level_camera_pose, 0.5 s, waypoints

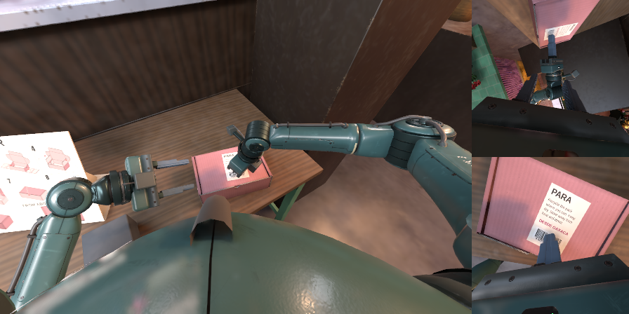R 9 517 350, -21 96 18, 62 -1 78, 0. L -122 379 244, 81 37 45, -24 -50 83, 50. Base. Head -5 52. Camera 1388, 0 78 62, 100 0 0
R502629338479596518562499578000 L469595311581537545476450583050 B500500500 E500500

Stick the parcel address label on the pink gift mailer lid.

R508617336479596517562500578040
